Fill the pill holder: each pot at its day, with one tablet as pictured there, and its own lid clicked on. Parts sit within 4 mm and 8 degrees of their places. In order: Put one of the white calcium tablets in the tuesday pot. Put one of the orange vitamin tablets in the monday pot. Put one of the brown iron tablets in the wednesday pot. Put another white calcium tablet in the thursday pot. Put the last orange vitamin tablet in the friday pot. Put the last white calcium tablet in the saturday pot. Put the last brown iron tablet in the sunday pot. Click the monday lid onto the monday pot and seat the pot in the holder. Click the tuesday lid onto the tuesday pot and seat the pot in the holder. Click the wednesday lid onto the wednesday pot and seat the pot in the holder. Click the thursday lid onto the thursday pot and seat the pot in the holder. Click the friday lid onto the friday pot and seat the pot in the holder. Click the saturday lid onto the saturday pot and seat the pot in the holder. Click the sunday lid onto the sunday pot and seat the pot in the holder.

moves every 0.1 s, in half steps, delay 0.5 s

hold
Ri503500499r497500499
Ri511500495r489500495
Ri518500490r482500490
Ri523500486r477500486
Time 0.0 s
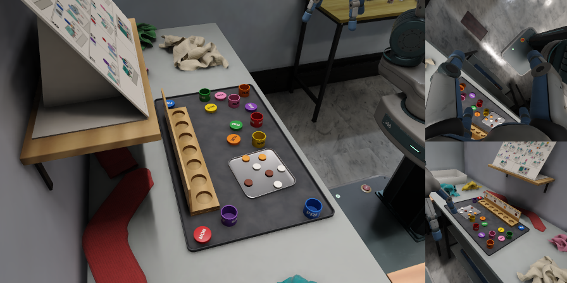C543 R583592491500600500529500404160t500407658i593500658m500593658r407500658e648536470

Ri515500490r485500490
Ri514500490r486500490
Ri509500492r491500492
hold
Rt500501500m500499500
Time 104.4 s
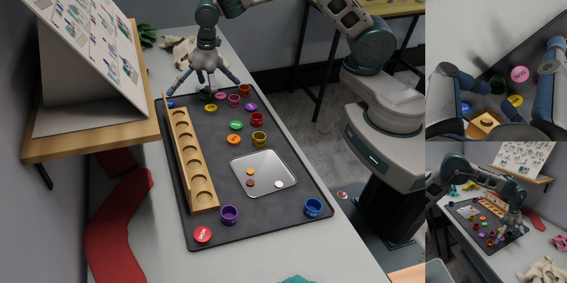C543 R484649475494600498536500407030t500475627i622500640m500525627r379500640e554559470

R563498413499500497500
R563500413499498497500
R563500413
R563500413499500497500
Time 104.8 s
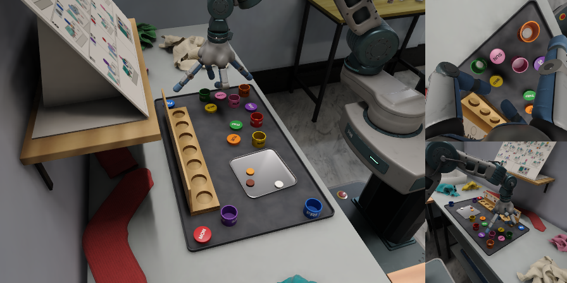C543 R493639461493600498536501407031t500475628i624500639m500525628r376500638e564550465

R563500413
R563500413
R563500413499498497500
R563504413
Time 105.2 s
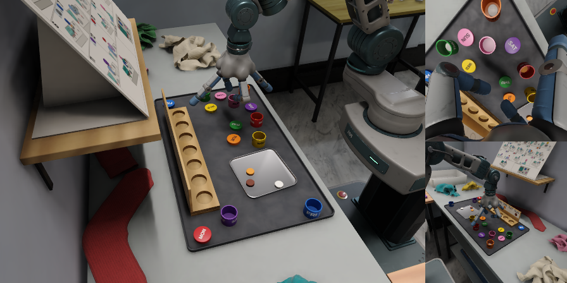C543 R507638443494600498537501407031t500475628i624500638m500525628r376500638e574545459

R561512412e511502472
R559524416501500498500e505508467
R552544430
R541562444499498497500
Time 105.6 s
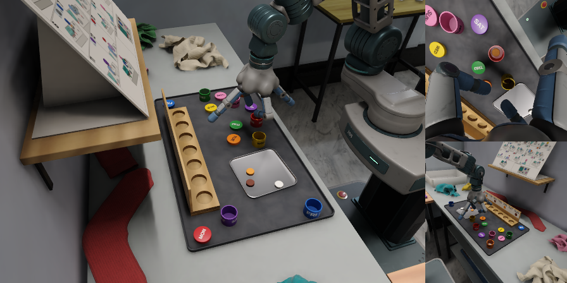C543 R521638424495600498536500407031t500475628i624500638m500525628r376500638e581541454

R524560465499498497500
R512546486
R504530497
R500516500
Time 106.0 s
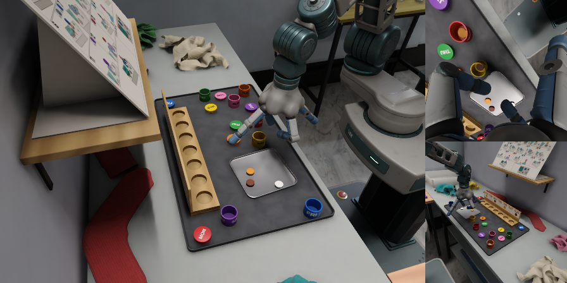C543 R534642406496600499537501407031t500475628i624500638m500525628r376500638e584541449

hold
hold
hold
hold
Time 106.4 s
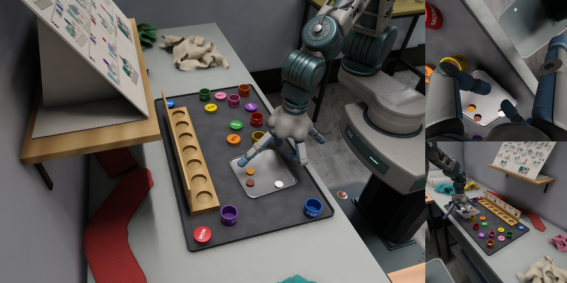C543 R538653400497600499537501407031t500475628i624500638m500525628r376500638e581544442

R500512500
R501524498
R501526498
R502518501
R504508504500498500500
R508504506500496500500
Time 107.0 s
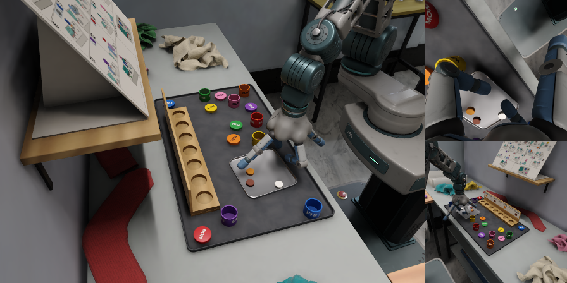C543 R538655400497600499537500407031t500475628i624500638m500525628r376500638e580544441

R514500512500492500500
R519500516500488500500
R522500518500484500500
R523500520500484500500
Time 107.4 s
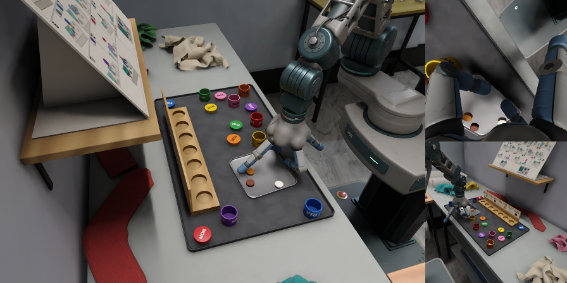C543 R538659400497600499537500407031t500475628i624500638m500525628r376500638e578546439

R523500520500484500500
R522500518500484500500
R514500512
hold
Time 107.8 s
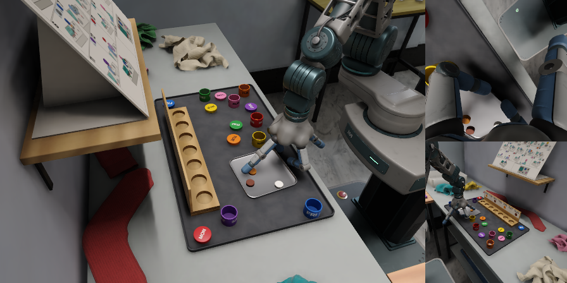C543 R541660402497600499543500410031t500475628i624500638m500525628r376500638e580545440

hold
hold
R504500502500498500500
R508500506500494500500
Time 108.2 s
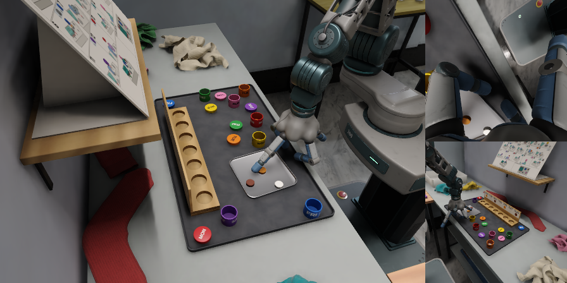C543 R546660406497600498553500415031t500475628i624500638m500525628r376500638e583543443

R514500512500490500500
R517500515500488500500
R519500516500486500500
R518500513500486500500
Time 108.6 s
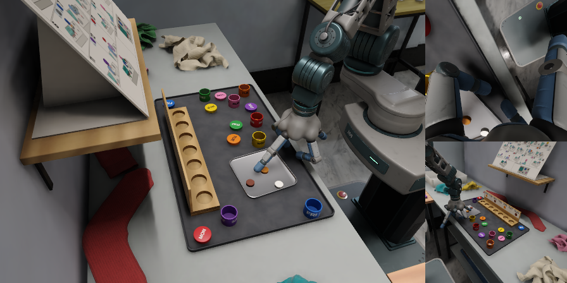C543 R547660407497600498554500416031t500475628i624500638m500525628r376500638e584543444

R513500511500490500500
R508498506
R503498504501498498500
R500494500
